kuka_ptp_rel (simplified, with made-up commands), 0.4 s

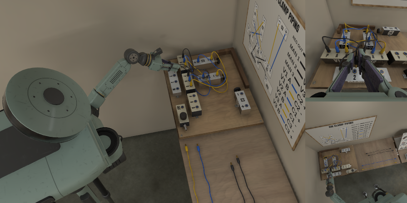R joints -98 68 66 95 81 63 30, 731 369 119, 80 -29 -52, -32 -95 4, 11. Torso joints 616. Base. Camera 244 -646 1326, 19 58 -80, 88 -45 -12

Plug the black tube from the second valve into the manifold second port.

PTP_REL {A1 -0.71, A2 -2.17, A3 1.29, A4 -0.41, A5 0.81, A6 -0.58, A7 2.22}
GRIP(0.0)
